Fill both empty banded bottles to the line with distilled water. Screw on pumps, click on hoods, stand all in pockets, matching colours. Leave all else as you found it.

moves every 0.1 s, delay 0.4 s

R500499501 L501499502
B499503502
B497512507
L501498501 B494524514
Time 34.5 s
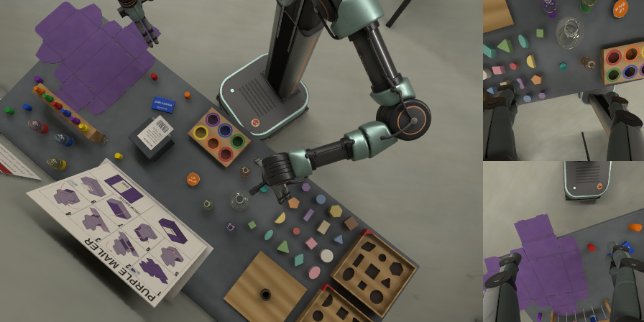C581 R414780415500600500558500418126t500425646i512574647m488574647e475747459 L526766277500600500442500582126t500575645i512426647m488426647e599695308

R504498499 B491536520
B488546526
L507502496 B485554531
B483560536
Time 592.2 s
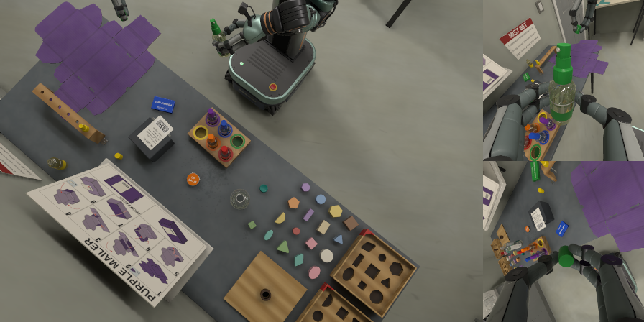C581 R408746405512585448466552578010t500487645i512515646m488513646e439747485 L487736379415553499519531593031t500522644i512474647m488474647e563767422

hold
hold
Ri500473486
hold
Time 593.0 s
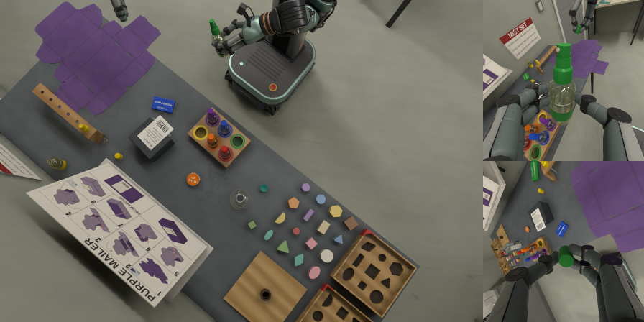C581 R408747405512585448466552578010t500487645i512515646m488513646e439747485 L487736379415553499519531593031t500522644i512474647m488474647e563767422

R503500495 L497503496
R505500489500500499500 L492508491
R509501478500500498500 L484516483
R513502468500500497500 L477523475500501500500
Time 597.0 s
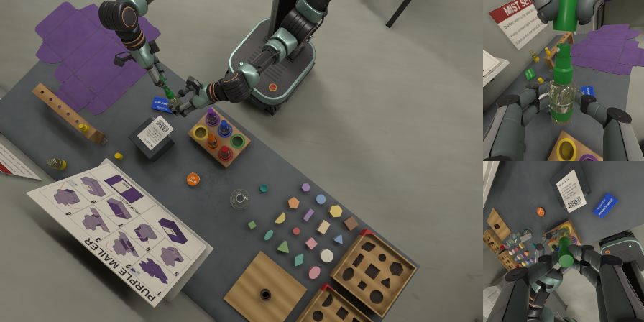C581 R441747350526591466468541586010t500487645i512515646m488513646e462717438 L449770342415553500519531593031t500522644i512474647m488474647e549755403

hold
hold
hold
hold
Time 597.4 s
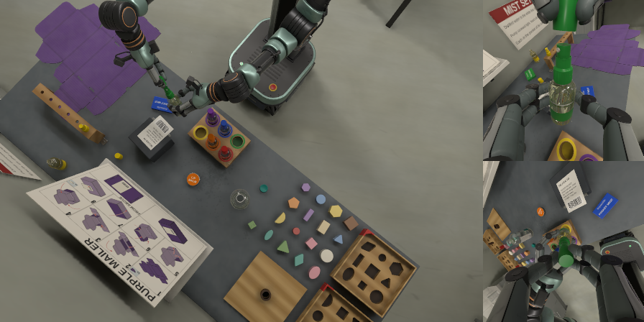C581 R441747350526591466468541586010t500487645i512515646m488513646e462717438 L449770342415553500519531593031t500522644i512474647m488474647e549755403

hold
hold
hold
hold
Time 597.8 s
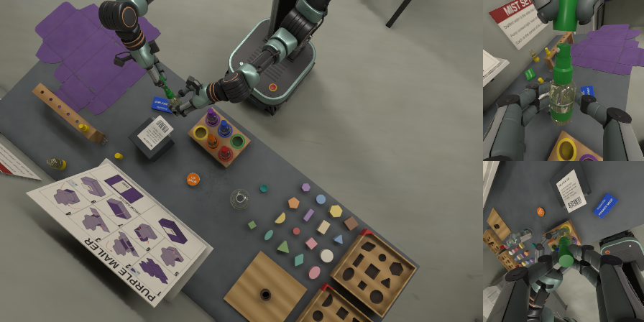C581 R441747350526591466468541586010t500487645i512515646m488513646e462717438 L449770342415553500519531593031t500522644i512474647m488474647e549755403

hold
R501499502501500500500
R502500501
R503502499502499500500
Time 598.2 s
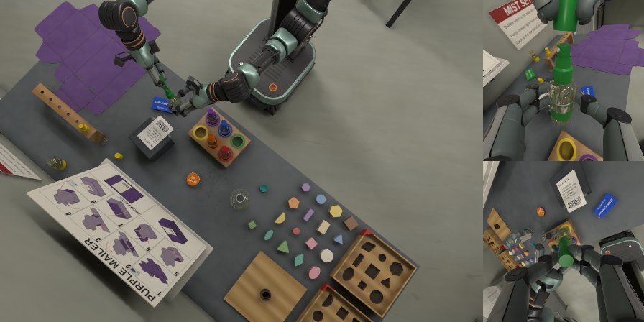C581 R441747350526591466468541586010t500487645i512515646m488513646e462717438 L449770342415553500519531593031t500522644i512474647m488474647e549755403

R503503499503499499500
R502503499
R502503500501500500500
R502504500
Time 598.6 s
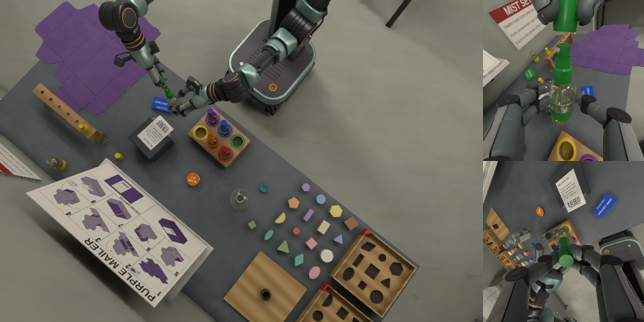C581 R442747350526591468468540586010t500487645i512515646m488513646e461716438 L449770342415553499519531593031t500522644i512474647m488474647e549755403

R503503500
R502503501
R502503501
R502503501
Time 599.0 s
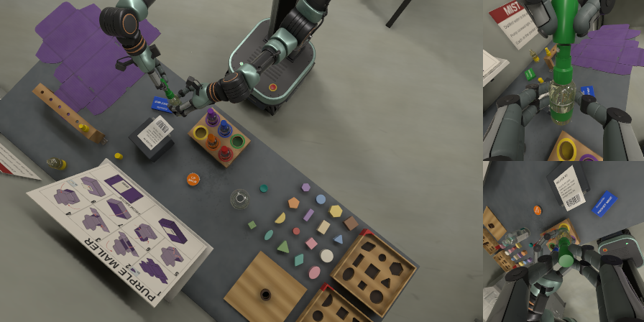C581 R442749349526592470468538587010t500487645i512515646m488513646e461713437 L449770342415553500519531593031t500522644i512474647m488474647e549755403

R502502501
hold
R501500502
hold
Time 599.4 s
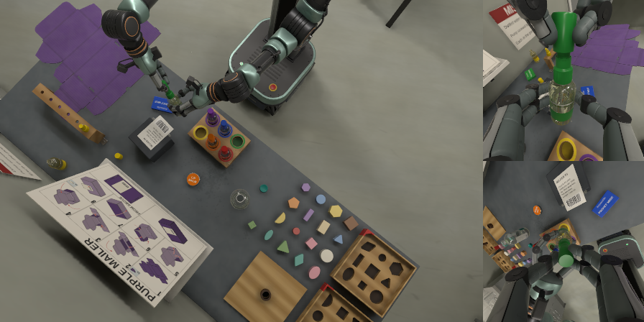C581 R443751348526592470468538587010t500487645i512515646m488513646e461713437 L449770342415553500519531593031t500522644i512474647m488474647e549755403

hold
hold
hold
hold
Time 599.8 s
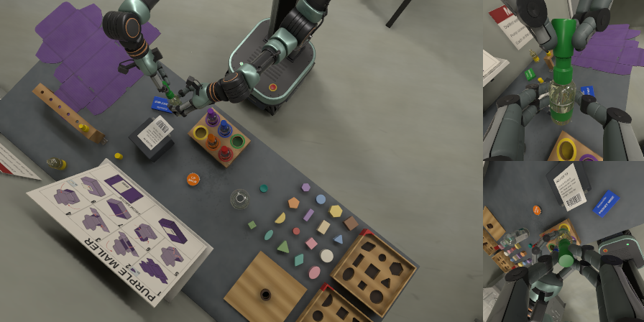C581 R443751348526592470468538587010t500487645i512515646m488513646e461713437 L449770342415553500519531593031t500522644i512474647m488474647e549755403

R501500502
R502501501
R502502501t500526486i500473485m500480491
R503503500
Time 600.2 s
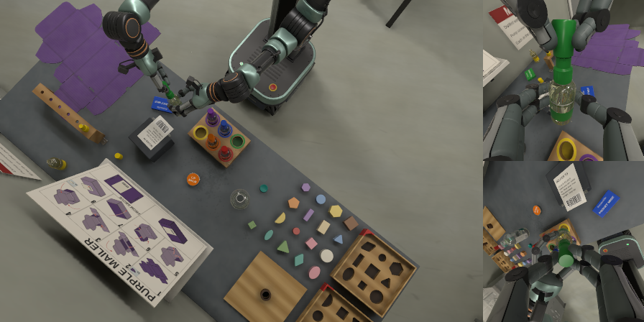C581 R443751348526592470468538587010t500487645i512515646m488513646e461713437 L449770342415553500519531593031t500522644i512474647m488474647e549755403

R502504500
R502504500
R502503501
R503503501
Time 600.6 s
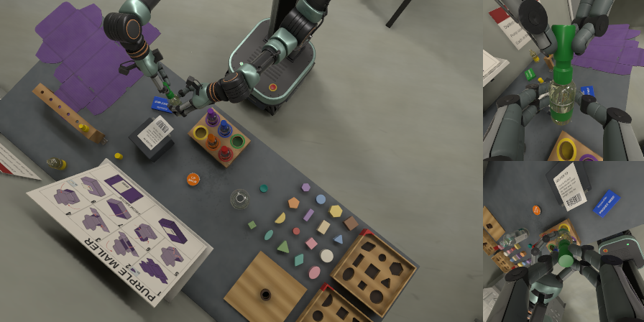C581 R443753347526592470468538587010t500487645i512515645m488513646e462713436 L449770342415553499519531593031t500522644i512474647m488474647e549755403

R502503501
R502503501
R502503501
R503504501
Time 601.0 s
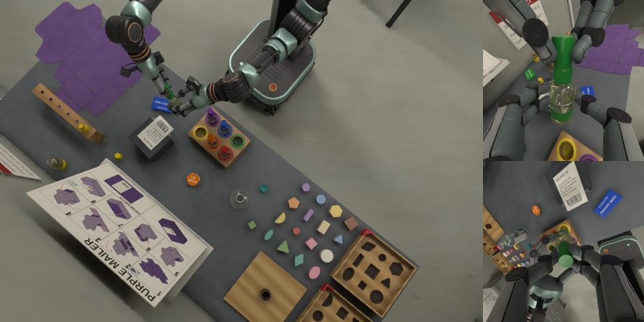C581 R444754347526592470468538587010t500487645i512515645m488513646e462712436 L449770342415553500519531593031t500522644i512474647m488474647e549755403

R503504501
R503504501
R503505501
R504506500
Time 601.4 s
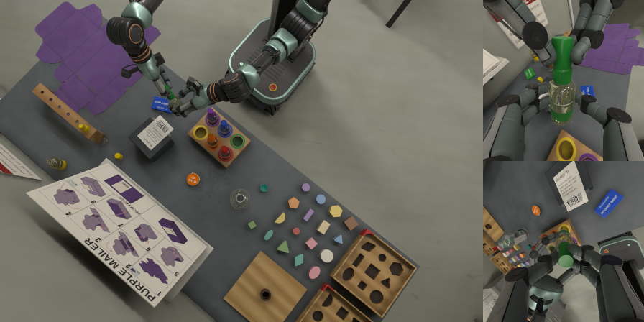C581 R444755346526592470468538587010t500487645i512515645m488513646e462712436 L449771342416554499519531593031t500522644i512474647m488474647e549755402

R504506500
R501498504 L500498502500500500500
L500497502
hold
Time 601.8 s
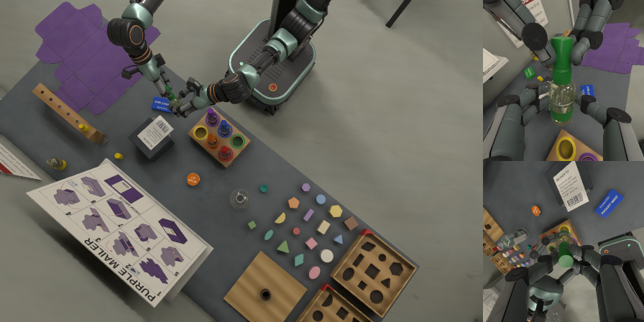C581 R444756346526592470468538587010t500487645i512515645m488513646e462711436 L449772342416554499519530593031t500522644i512474647m488474647e549755402

hold
hold
hold
hold
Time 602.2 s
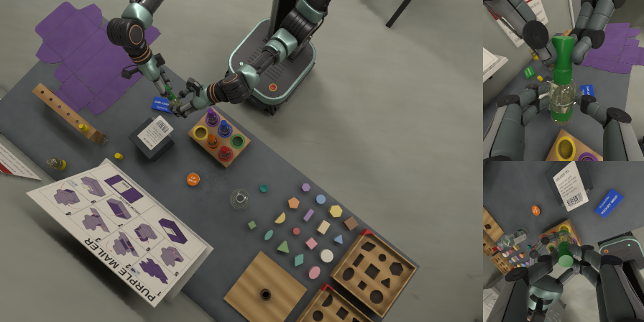C581 R444756346526592470468538587010t500487645i512515645m488513646e462712436 L449772342416554500519530594031t500522644i512474647m488474647e549755402

hold
Rt500521490i500479490m500485493
R502499502t500507497i500493497m500495498
Rt500499500i500501500m500501500
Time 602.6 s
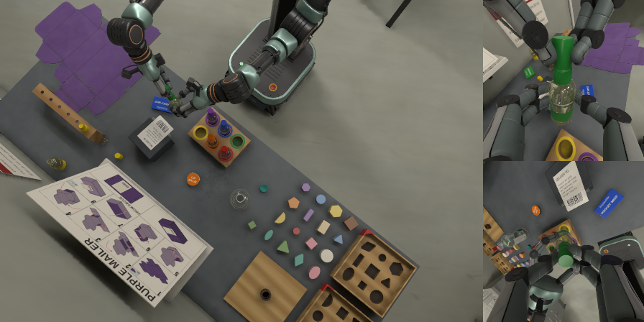C581 R444756346526592470468538587010t500487645i512515645m488513646e462712436 L449772342416554499519530593031t500522644i512474647m488474647e549755402

Rt500498500i500502500m500502500
Rt500497500i500503500m500503500
Rt500496500i500503500m500504500
R501499503t500490500i500509500m500510500
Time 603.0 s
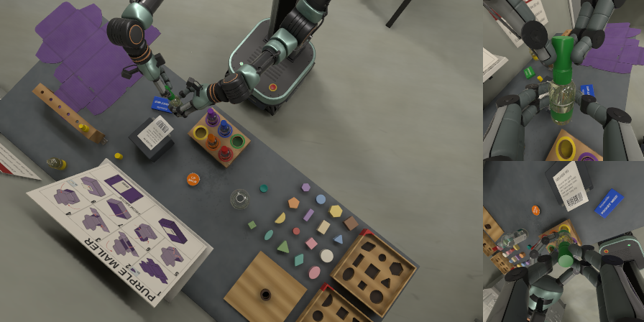C581 R444756346526592470468538587012t500485645i512516645m488514646e462712436 L449772342416554499519530593031t500522644i512474647m488474647e549755402

Ri500509501m500510501
Ri500505501m500506501
Ri500500501
Ri500499500
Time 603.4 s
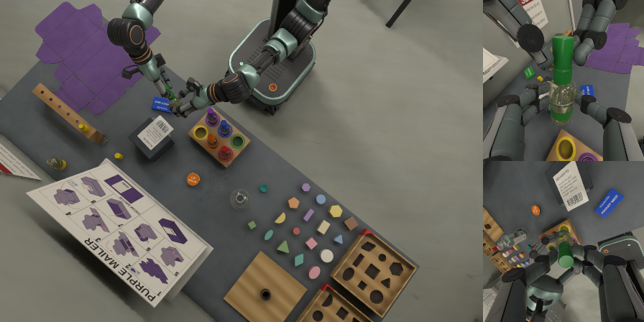C581 R444756346526592470468538587020t500482645i512519646m488518646e462712436 L449771342416554499519530593031t500522644i512474647m488474647e549755402

hold
R501497503
R499493504
R497486507
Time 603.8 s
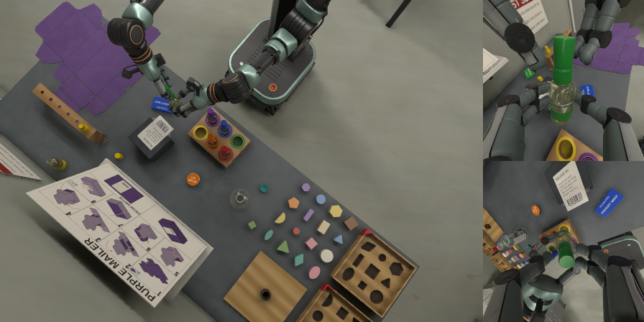C581 R444756346526592470468538587034t500474645i512525647m488525647e462712436 L449771342416554499519530593031t500522644i512474647m488474647e549755402

R494474511 L501501503501501501500
R492468516499498499500 L500504506504502503500
R493481524496493498500 L499509512508504505500
R497502531494487496500 L499512516511506507500
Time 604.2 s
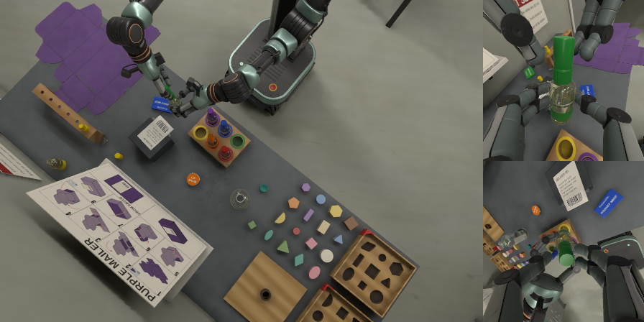C581 R443753347526592470468538587034t500474645i512525646m488525647e462712436 L449771342416554499519530593031t500522644i512474647m488474647e549755402

R501521536492484496500 L500515519514507509500
R504527535490483496500 L500515519515507510500
R507535536489483497500 L500516520515507510500
R508538534489483498500 L500514519513506509500
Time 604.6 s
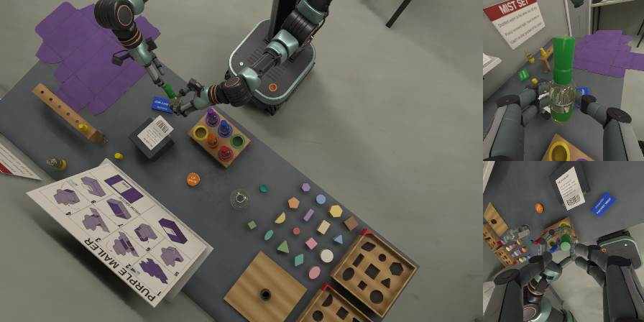C581 R441747355531590468461543582034t500474645i512525646m488525647e459720440 L449775346413548509522522595031t500522644i512474647m488474647e551756402

R510542531490485499500 L501510515510505507500
R510540525491488499500 L501506510507503504500
R509530517493492499500
R506520511496494500500
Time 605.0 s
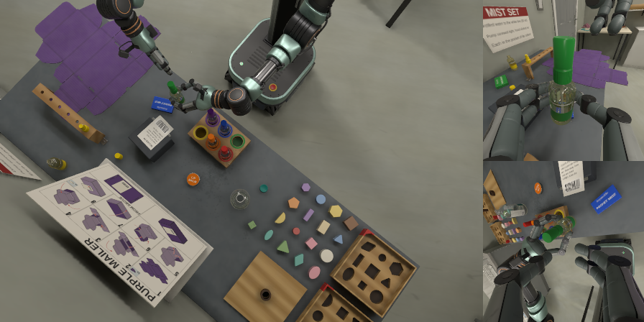C581 R443760369543583464446555563034t500474645i512525646m488525647e460739452 L448781354409532526529506595031t500522644i512474647m488474647e553756400

R503508505
hold
R501499501500500500500
hold
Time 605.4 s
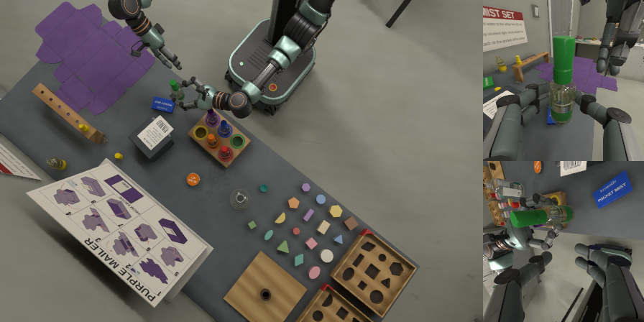C581 R446773377549579462439562549034t500474645i512525646m488525647e463749461 L448783356409527530532502595031t500522644i512474647m488474647e552755399

hold
hold
hold
L501498502
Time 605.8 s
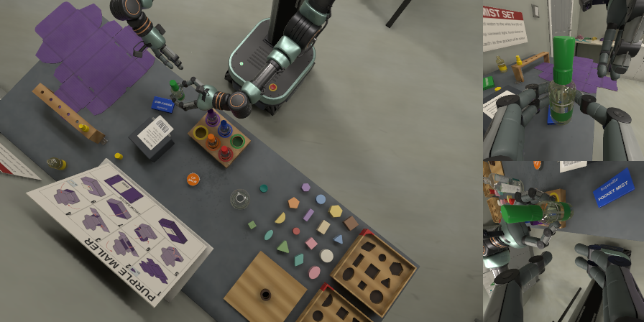C581 R446774377549579462438562549034t500474645i512525646m488525647e463749461 L448783356409527530532502595031t500522644i512474647m488474647e552755399

hold
hold
hold
hold
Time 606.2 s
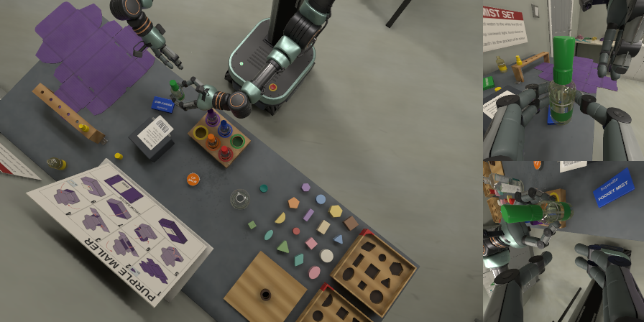C581 R446774377549579463438562549034t500474645i512525646m488525647e463749461 L448783356409527530532502595031t500522644i512474647m488474647e552755399

hold
hold
B501498502
hold
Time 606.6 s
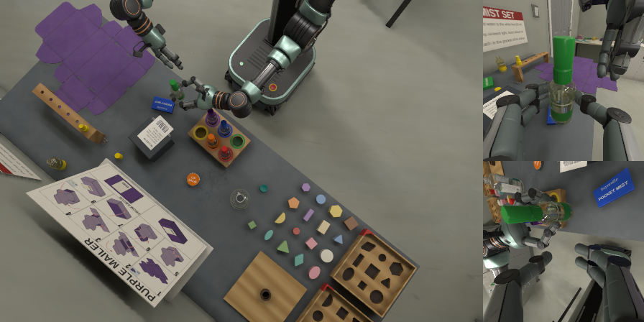C581 R446774377549579463438562549034t500474645i512525646m488525647e463749461 L448783356409527530532502595031t500522644i512474647m488474647e553755400

hold
hold
hold
hold
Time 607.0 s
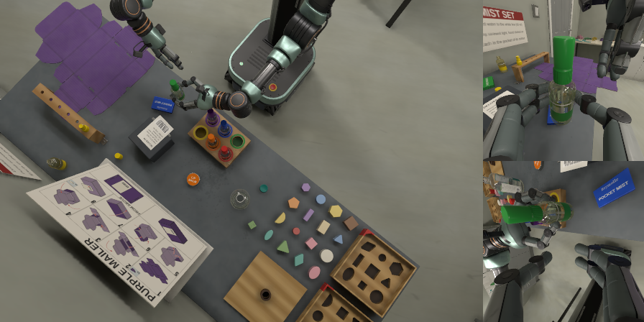C581 R446774377549579463438561549034t500474645i512525646m488525647e463749461 L448783356408527530531502595031t500522644i512474647m488474647e552755400

hold
hold
hold
R500500501
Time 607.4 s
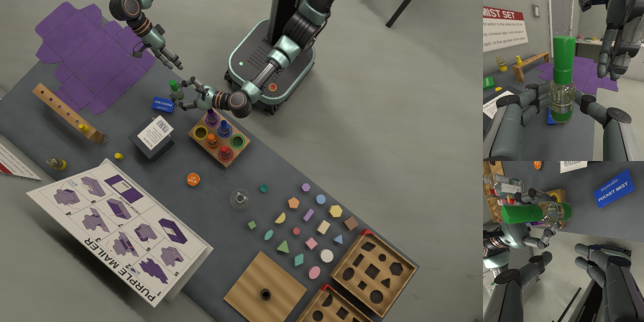C581 R446774377549579463438562549034t500474645i512525646m488525647e463749461 L448783356408527530531502595031t500522644i512474647m488474647e552755400

R500504502 L504498498499498499500
R499509502 L507499497498496499500
R498518503 L507506502498492498500
R498524502 L503515511498489498500
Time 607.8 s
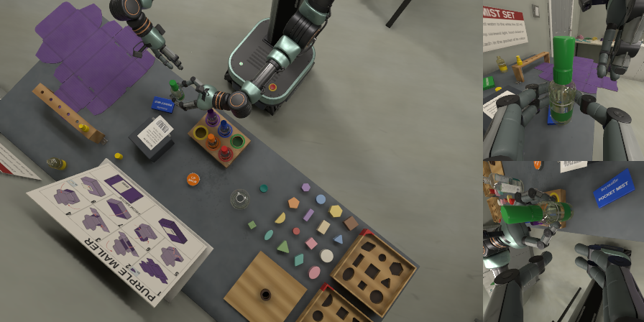C581 R446774377549579463438562549034t500474645i512525646m488525647e463749461 L448783356408527530531502595031t500522644i512474647m488474647e552755400

R501522501500501500500 L496527521499490499500
R503514500 L491537529501493501500
R503506499 L492545530504497503500
L498545527504502504500
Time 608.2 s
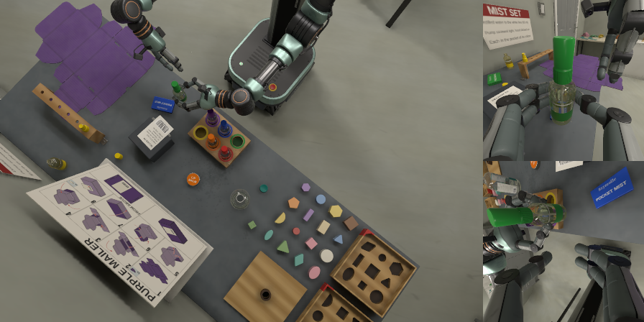C581 R445781377549579463438562549034t500474645i512525646m488525647e463750462 L450786356407530520522503598031t500522644i512474647m488474647e555760406

R501499500 L507534521502508502500
L513521516500512501500
L514509510499511500500
L511503507499507499500
